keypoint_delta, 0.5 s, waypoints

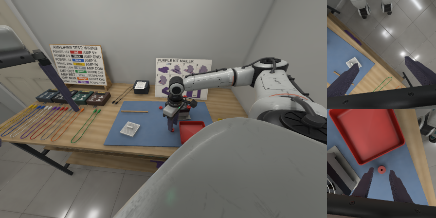R 53 491 390, 0 100 0, -57 0 -82, 44. L -280 186 161, 0 100 0, -69 0 -73, 128. Base. Head -47 43. Camera 549, 0 68 73, 100 0 0

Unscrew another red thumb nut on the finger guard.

R520421523532501439469500558 B500500500
